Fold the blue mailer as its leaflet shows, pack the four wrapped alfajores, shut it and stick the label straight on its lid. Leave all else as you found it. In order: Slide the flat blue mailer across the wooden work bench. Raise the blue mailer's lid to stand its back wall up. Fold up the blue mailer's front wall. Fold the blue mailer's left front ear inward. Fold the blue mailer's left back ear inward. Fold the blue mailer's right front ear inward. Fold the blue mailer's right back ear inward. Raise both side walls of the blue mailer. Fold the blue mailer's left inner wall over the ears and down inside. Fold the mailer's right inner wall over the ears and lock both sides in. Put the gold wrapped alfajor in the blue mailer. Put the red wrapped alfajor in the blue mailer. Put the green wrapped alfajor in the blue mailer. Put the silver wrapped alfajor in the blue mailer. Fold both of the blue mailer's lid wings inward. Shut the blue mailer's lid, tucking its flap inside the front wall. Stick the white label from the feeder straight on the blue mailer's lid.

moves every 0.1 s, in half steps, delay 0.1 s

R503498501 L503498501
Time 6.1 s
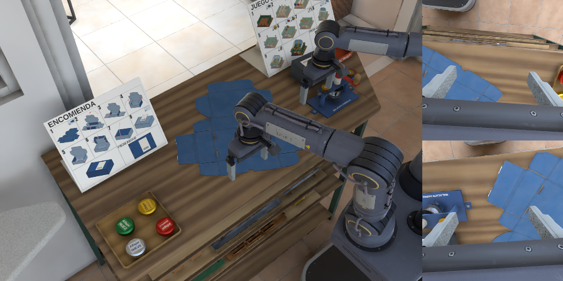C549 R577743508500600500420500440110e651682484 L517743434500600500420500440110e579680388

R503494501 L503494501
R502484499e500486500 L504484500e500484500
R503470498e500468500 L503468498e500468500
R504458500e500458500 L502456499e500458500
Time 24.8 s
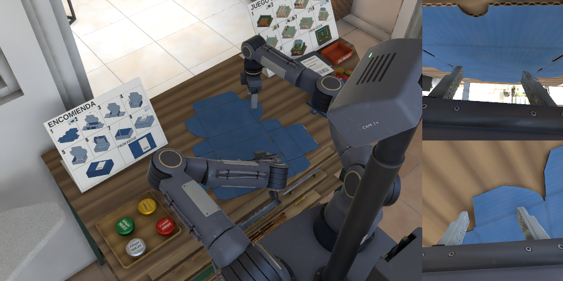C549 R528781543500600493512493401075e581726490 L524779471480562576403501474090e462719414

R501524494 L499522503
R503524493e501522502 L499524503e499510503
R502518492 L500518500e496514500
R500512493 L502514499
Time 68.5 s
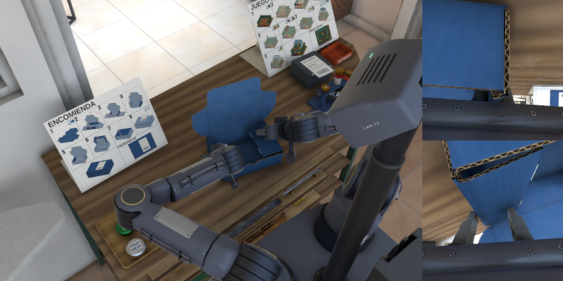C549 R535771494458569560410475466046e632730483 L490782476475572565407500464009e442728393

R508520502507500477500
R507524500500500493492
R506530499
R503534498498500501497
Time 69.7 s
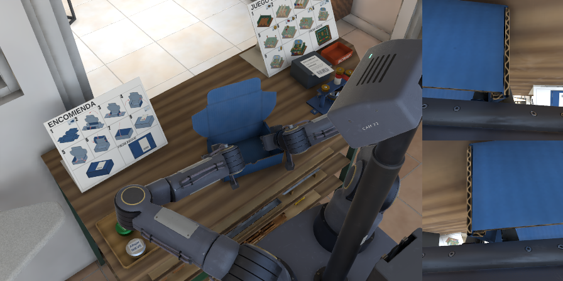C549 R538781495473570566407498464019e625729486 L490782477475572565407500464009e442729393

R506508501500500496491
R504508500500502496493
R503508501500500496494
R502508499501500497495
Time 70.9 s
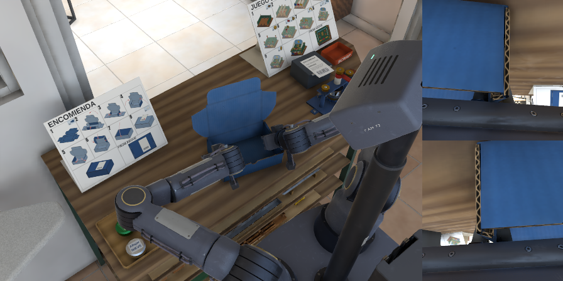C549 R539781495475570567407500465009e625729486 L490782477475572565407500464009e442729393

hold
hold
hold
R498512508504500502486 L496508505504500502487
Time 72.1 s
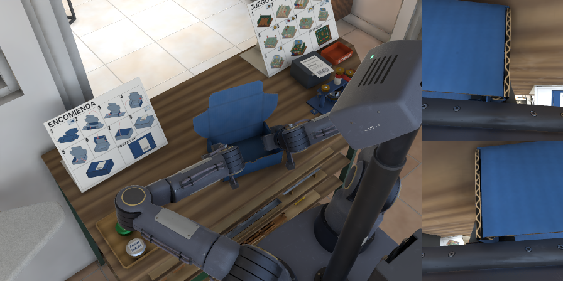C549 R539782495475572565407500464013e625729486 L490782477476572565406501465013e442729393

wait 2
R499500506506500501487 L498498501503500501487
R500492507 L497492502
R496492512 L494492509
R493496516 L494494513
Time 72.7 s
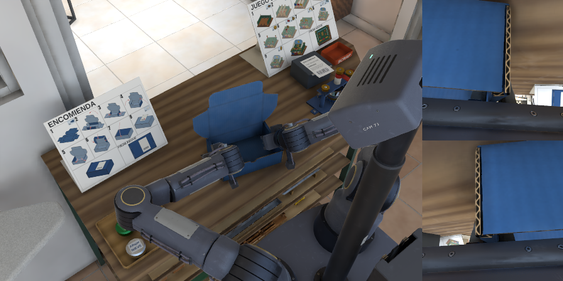C549 R539782496475572565407500464013e625728486 L490781478476572566406501465013e442728393

R493498516 L493496516
R495498515500500500510 L496498517500500500511
R496498509 L496498509
hold
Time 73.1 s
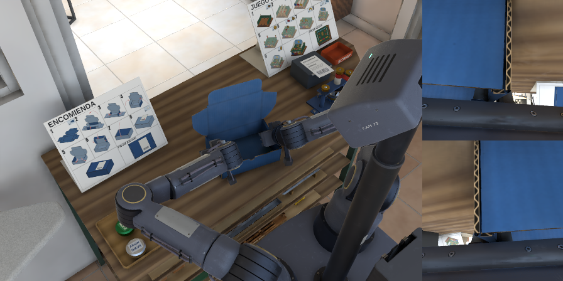C549 R538781500475571566406500465009e625728486 L488781481475571566406500465009e443728394

hold
L501500497
hold
R501496497500500500504 L501496497500500500504
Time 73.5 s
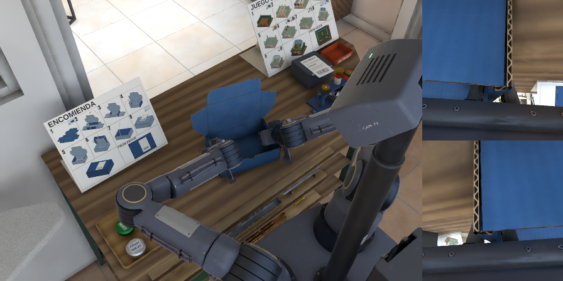C549 R537781501475571566407500464020e625728486 L488781482475571566406500465020e443728394

R501478497e502494499 L501480497
R501458497 L501460497e497484495
R504446491 L502444492
R505440485499496498503 L502438480
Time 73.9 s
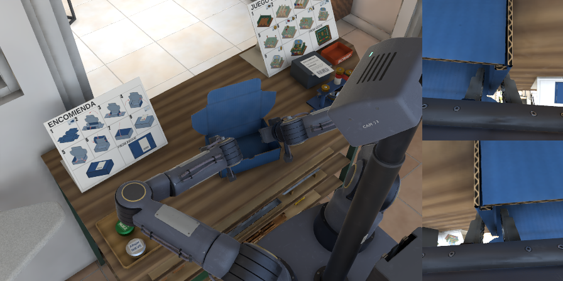C549 R538777501475571566407500464024e626726486 L488777482475571566406500465024e443725394

R515442491495476489500 L493440462
R526448496490456480500e573438455 L478450445e473470449
R531444500488446477500e578440444 L453462428493508500500e460474412
R533438503489442474500e567448444 L430476414486518500511e453472376
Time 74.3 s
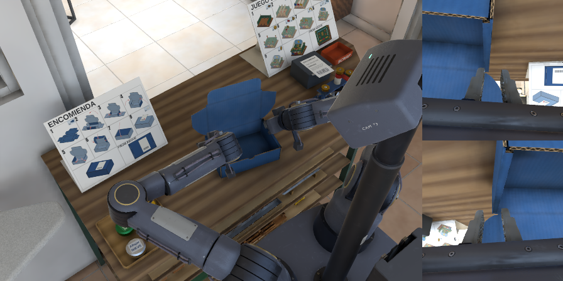C549 R541765499470576558414506449027e634714480 L487764474476571566406500465024e440717387

R532436506489442474500e547464454 L417490412482522497500e460478360
R531438512489444474500e527480471 L412498416480524498521e473486361
R528442523490442476500e506492491 L412502418480524498500e486494367
R526446531489442474503e487498510 L412504418480522498531e496500380
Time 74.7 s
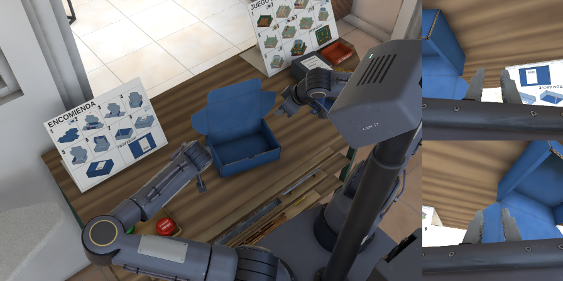C549 R548751501465586537446513417027e646705470 L469761456486579559402498480024e431712358

R523450540489442474500e468498525 L412504418480524498500e503506392
R520454547489442474500e452494532 L412508418480524498513e506514407
R517462546489444474500e441492537 L424520427481524500500
R514468541490444473500e432484535 L435532437481524500503
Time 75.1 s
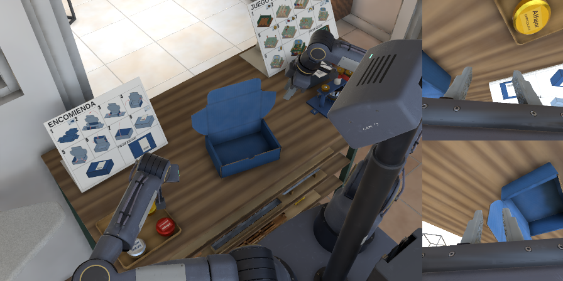C549 R553740510471595514488511401030e640704474 L450762438497587548400498498066e431714334

R509476534490442473500e429462523 L455538455480524498500
R509482525491446475500e435448510 L475536471482522497500
R506488513495468484500e459464502 L489522486488514500500
hold
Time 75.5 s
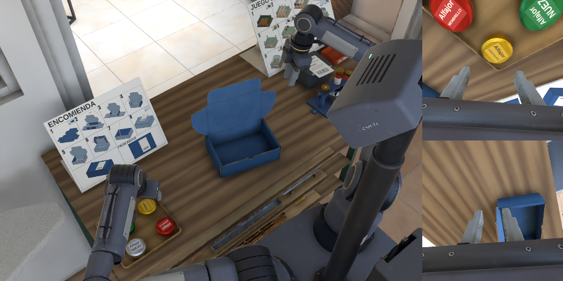C549 R555734518488599497531501405030e626697479 L440770428506593536401501515069e432718329

R503500498500498500500
hold
R502500499
hold
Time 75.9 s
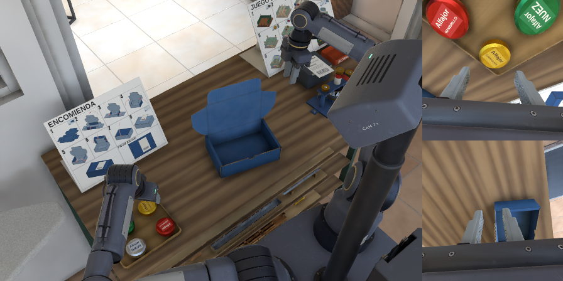C549 R555734518490599495536499407030e624696479 L439771427507594534402501517069e432718329

R502498499
L500510500
L498528501
L498542501
L500544500
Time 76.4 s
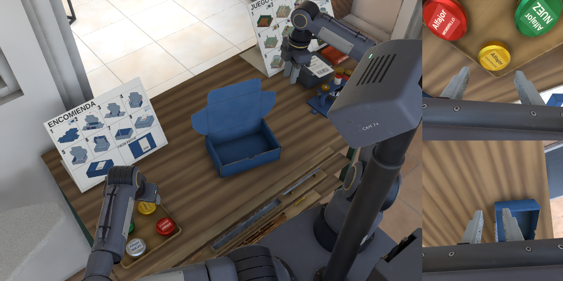C549 R555734518490599496536499407030e624696479 L439774428507594534402501517069e431720330

L502540499
L501530497
L501518497e499516498
L502506499
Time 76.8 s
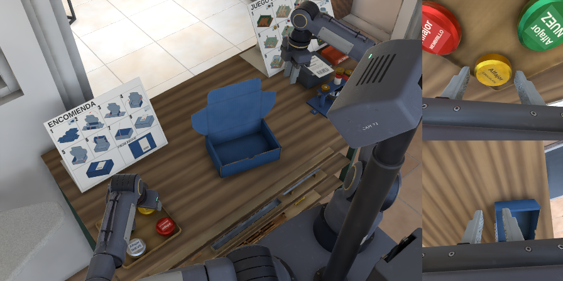C549 R555734518490599496536499407030e624696479 L439782428507594534402501517069e431723330

hold
hold
L502498499500500500497
hold
hold
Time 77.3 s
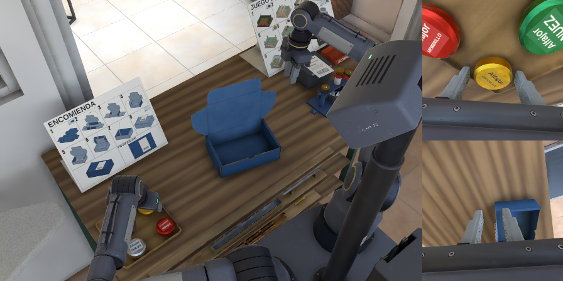C549 R555734518490599496536499407030e624696479 L439783428507594534402501517069e431725330

hold
L499498498500500500497
hold
L502498499500500500497
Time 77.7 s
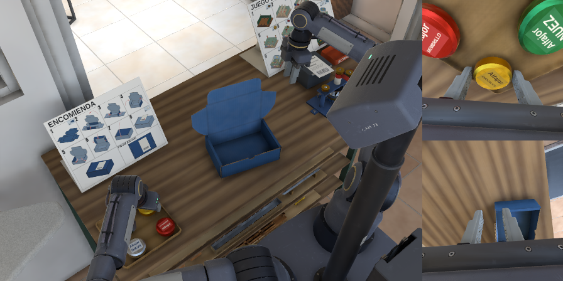C549 R555734518490599496536499407030e624696479 L439783428507594534402501517062e431725330

hold
L502498499500500500497
hold
L501500497501500502497
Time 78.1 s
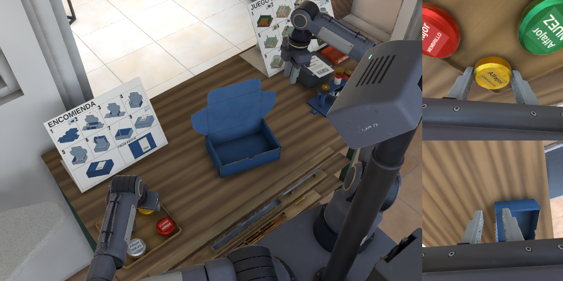C549 R555734518490599496536499407030e624696479 L439783428507594533402501517057e431725330

hold
L501500497500500500500
hold
L502498499500500500497
hold
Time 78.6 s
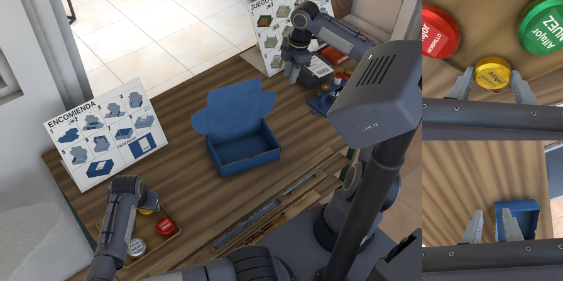C549 R555734518490599496536499407030e624696479 L439783428506594534401501517055e431725330

hold
L500480500
L500456500
L505434504500498500500e501466506
L514422510500494500500e501462513
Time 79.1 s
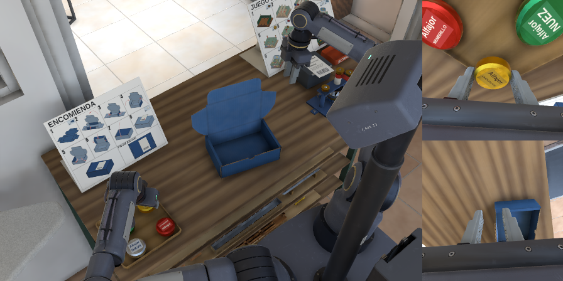C549 R555734518490599496536499407030e624696479 L439779428506594534402500517055e431722330

L537426533500490500500e500454545
L561436561500486500500e497456570
L577462579500484500500e498464595
L582486583500484500500e502480609
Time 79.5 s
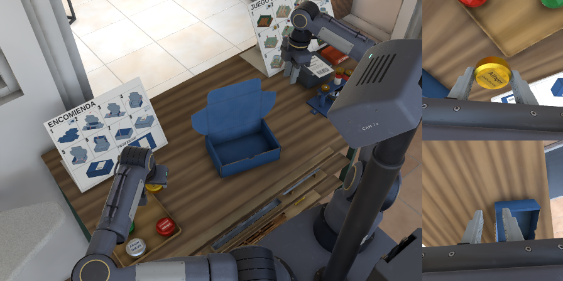C549 R555734518490599496536499407030e624696479 L448763438503594534400500508055e431712339

L588496584500484500500e508488615
L587498583500482500500e518486616
L587498583502482499500e528488617
L591498582502484499500e538492618
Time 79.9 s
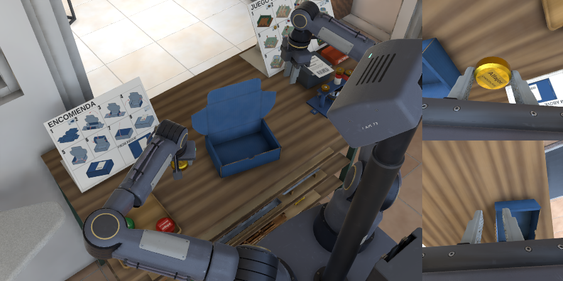C549 R555734518490599496536499407030e624696479 L467762457499594534400500495055e433708363

L596498575500484500500e546494615
L599498568500484500500e556492609
L606496564503484501500e565492605
L608496560503482501500e572500601
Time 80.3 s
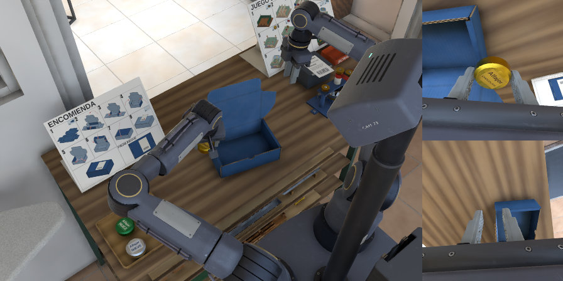C549 R555734518490599496536499407030e624696479 L488762474495594533402500483055e443706388

L605498555502482499500e579500592
L609500555500484500500e587502587
L598500552500486500500e587506575
L582504545502486499500e579506559
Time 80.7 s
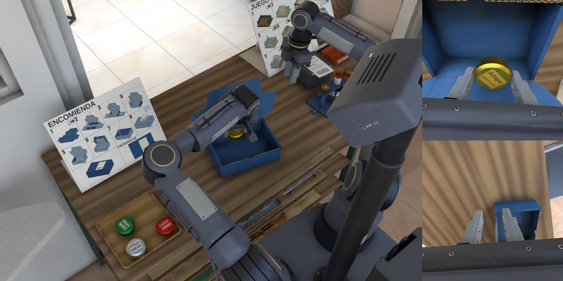C549 R555734518490599496536499407030e624696479 L509762485490594532404500471055e461706410

L560512536e562510544
L537516526e542516530
L516512514
hold
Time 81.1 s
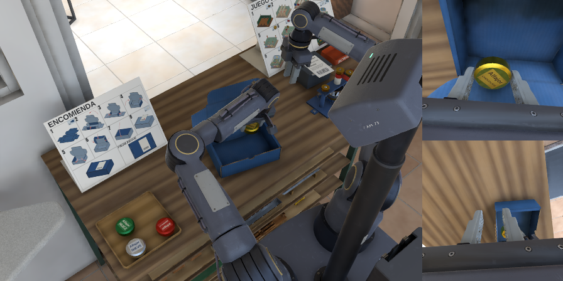C549 R555734518490599496536499407030e624696479 L523765495489594532406500465055e474708420

hold
hold
hold
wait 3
L500518496
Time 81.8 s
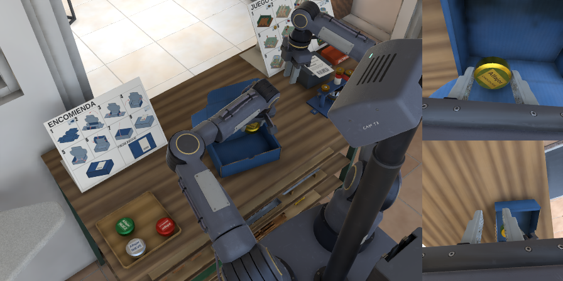C549 R555734518490599495536499407030e624696479 L523765495489594532406501466055e475708420

L500542496
L501556497
L501558497e502534511
L499548498
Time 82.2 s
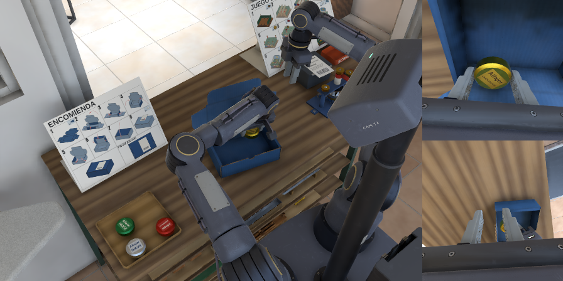C549 R555734518490599495536499407030e624696479 L523773495489594532406501466055e475711421

L498536497
L498524497
L501516497500500500512
L501508497
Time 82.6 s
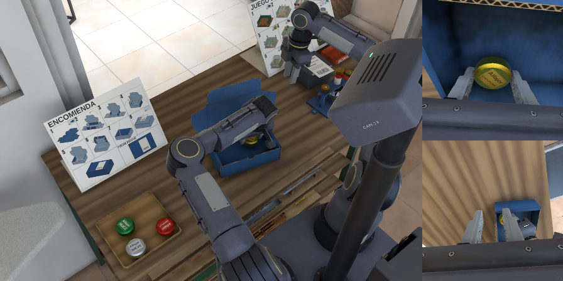C549 R555734518490599495536499407030e624696479 L523782495489594532406501466055e474716422

hold
hold
hold
hold
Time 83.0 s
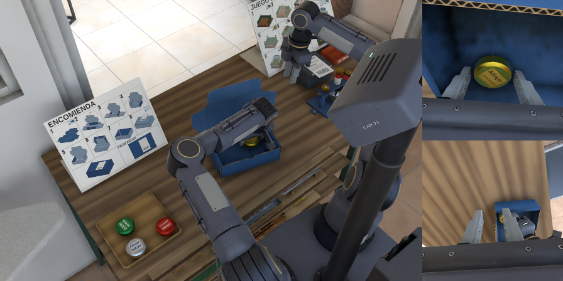C549 R555734518490599495536499407030e624696479 L523783495489594532406501466066e474717422

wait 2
L501472497
L498444497e500476496
L486416490500502500500e489464486
L466406479500504500500e471456473
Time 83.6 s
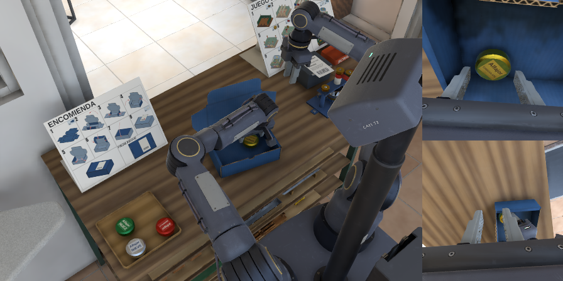C549 R555734518490599495536499407030e624696479 L523778495489594532406500466067e474714421

L435426460497510499500e443464453
L407454445497514499500e417478434
L395482438497516499500e409492422
L391494434498518501500e411498414
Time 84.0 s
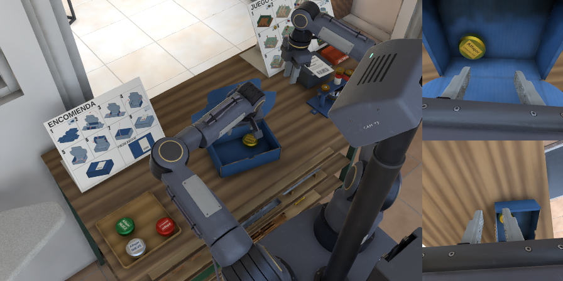C549 R555734518490599495536499407030e624696479 L513763489490594532404500471067e462706411

L391500431497518499500e420504409
L395500429497516499500e428504403
L403500416496516500500e436504396
L419498407496516500500e445504393
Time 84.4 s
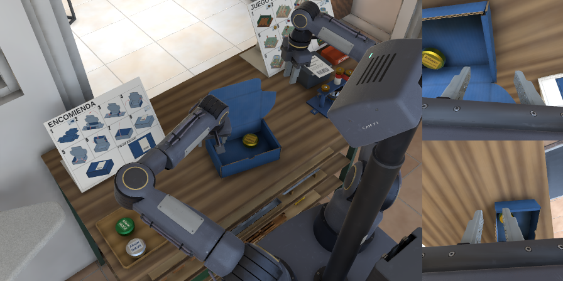C549 R555734518490599495536499407030e624696479 L487762473495595531401500485067e444706390

L432500394497516499500e454502385
L445500386498516501500e465494376
L452500381498516501500e477498375
L454500380496518500500e485502370
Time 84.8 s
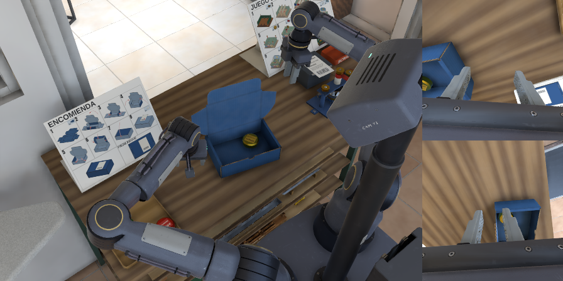C549 R555734518490599495536499407030e624696479 L471762450499595530400500498067e434706364

L455500382496518500500e497506370
L457504385497516499500e507512371
L458516394497516499500e513522381
L461528414497516499500e515530403
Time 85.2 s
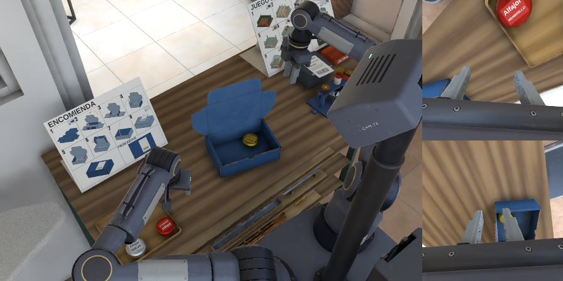C549 R555734518490599495536499407030e624696479 L462762425503596528401500511067e433707334

L469536439497516499500e512534436
L480536463496516500500e505526466
L492522484e499518491
Le499506498
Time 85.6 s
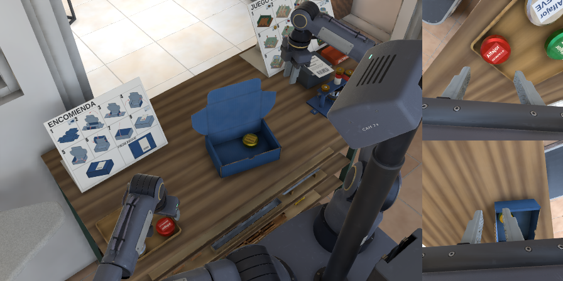C549 R555734518490599496536499407030e624696479 L455769411506596526403500523067e436713319

L501498497500500500500
hold
hold
hold
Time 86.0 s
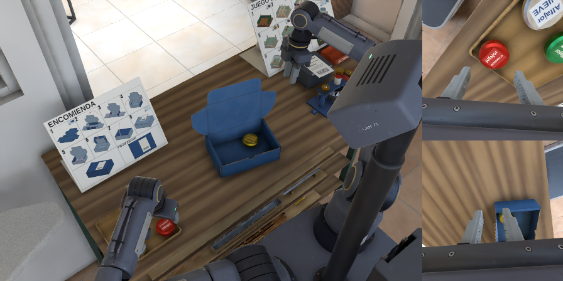C549 R555734518490599496536499407030e624696479 L454770410507597525403500524067e436714318

hold
L502500499
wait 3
L500520500
L499540498
L501546497
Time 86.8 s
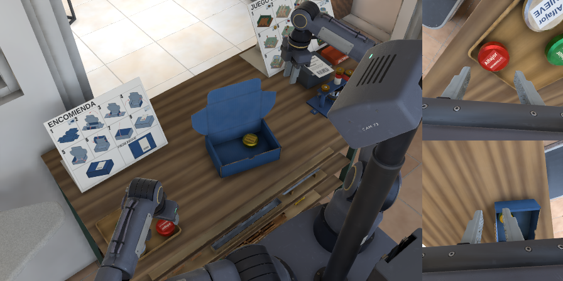C549 R555734518490599496536499407030e624696479 L454772410507597525403500524067e435715319

L501542497
L502534499e495528503
L502524499e496524500
L501512497e499508503
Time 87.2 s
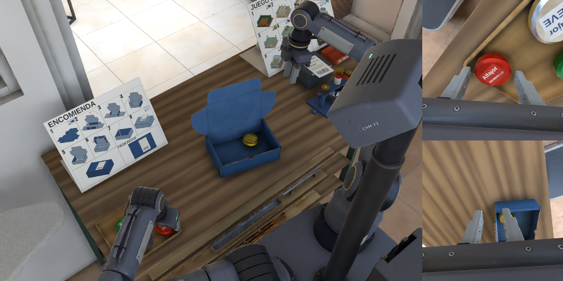C549 R555734518490599496536499407030e624696479 L454782410507597525403500524067e435720319

L501502497
hold
L502498499500500500497
hold
hold
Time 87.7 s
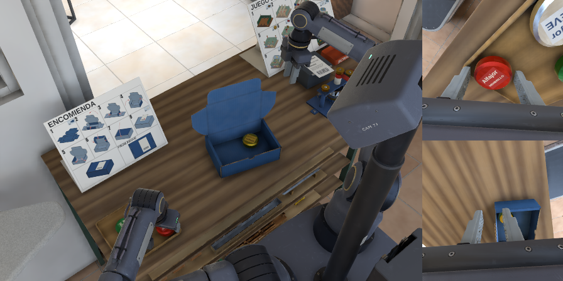C549 R555734518490599496536499407030e624696479 L454783410507597525403500524067e434721319

hold
L502498499500500500497
hold
L499498498500500500497
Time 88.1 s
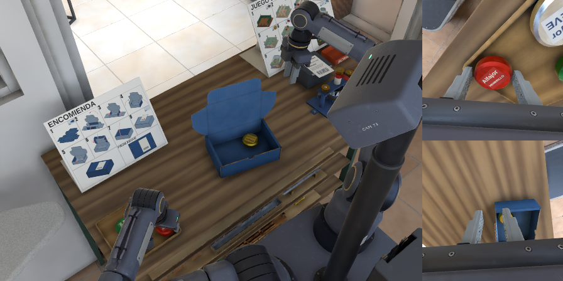C549 R555734518490599496536499407030e624696479 L454783410507597525403501524062e434721319

hold
L502498499500500500497
hold
L502500499500500500497
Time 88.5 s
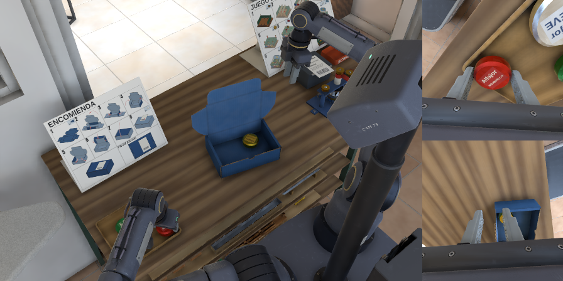C549 R555734518490599496536499407030e624696479 L454783410507597525403501524057e434721319

hold
hold
L501500497500500500497
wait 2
L502480499
L500458500
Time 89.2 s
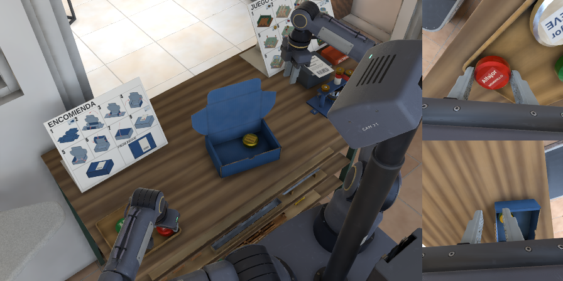C549 R555734518490599496536499407030e624696479 L454783410507597525403501524055e434721319

L503434505501498502500e503466505
L509422515500494500500e500460519
L526424545500488500500e492454555
L539438575500484500500e486454591
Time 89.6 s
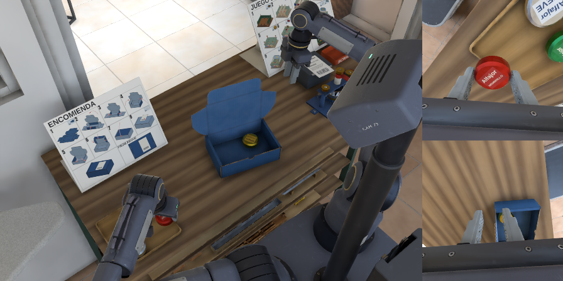C549 R555734518490599496536499407030e624696479 L456768413506597525402501521055e435713320

L551464593500482500500e486466617
L557486603500480500500e490474628
L558498605502480499500e501486634
L559498607502480499500e512494636
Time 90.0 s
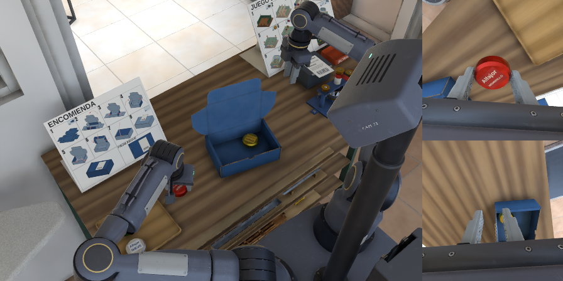C549 R555734518490599496536499407030e624696479 L465762431503597525400501509055e432705344

L563498605500482500500e522498634
L567498597501482502500e531500626
L581498589503482501500e543498622
L593500574502482499500e552494611
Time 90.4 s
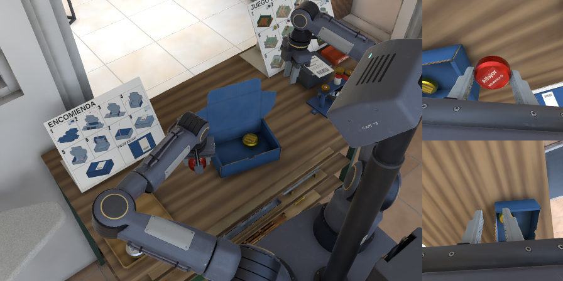C549 R555734518490599496536499407030e624696479 L481762457498597525400500492055e437704373

L606498557502480499500e560492604
L611498542501480502500e566494595
L613498538501482502500e575492590
L615500537502482499500e581496584
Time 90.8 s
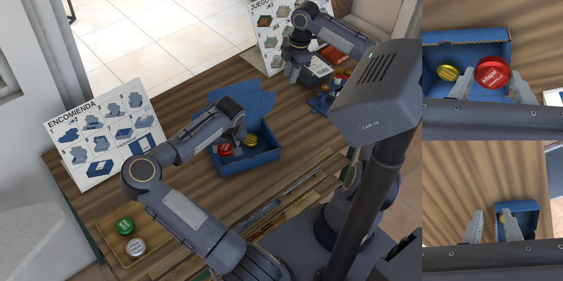C549 R555734518490599496536499407030e624696479 L504762469494597525403500478055e450702397

L603500533502482499500e579502574
L593504532502484499500e578506565
L565512528502490499500e555510543
L540516522
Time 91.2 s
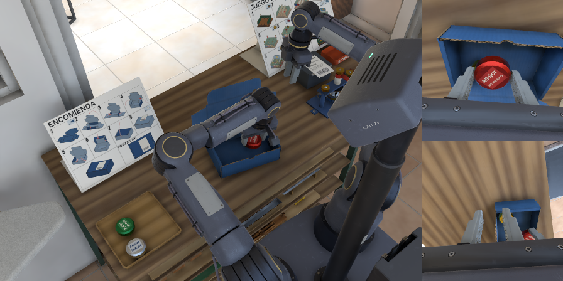C549 R556734518490599496536499407030e624696479 L526763477491597524406500466055e467702413

L516510511
hold
hold
hold
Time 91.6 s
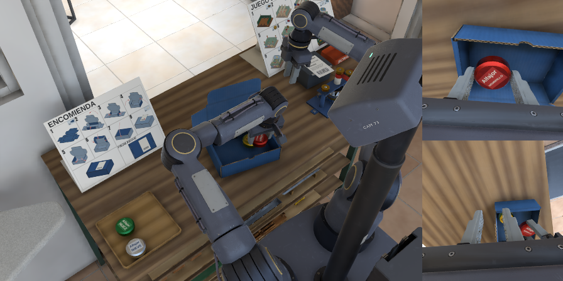C549 R555734518490599496536499407030e624696479 L529765480491597524406500465055e473703417

hold
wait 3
L500518496
L500542496
L498556497
